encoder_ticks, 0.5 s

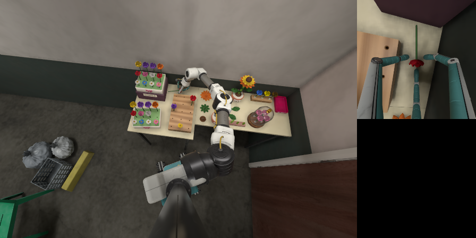R joints 61 36 -72 41 -91 59 -136, 714 -289 31, 21 22 -95, 69 -72 -2, 47, tips 0 -31 199, 26 15 199, -25 15 199. Torso joints 478. Base. Camera 32 -29 1177, 34 -12 -93, -34 -94 0
2739,2458,1223,2510,1009,2725,498,47,0,-31,199,26,15,199,-25,15,199,478,0,0,2048

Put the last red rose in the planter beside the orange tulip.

2737,2451,1224,2498,1009,2720,492,40,0,-26,199,22,13,199,-23,13,199,478,0,0,2048
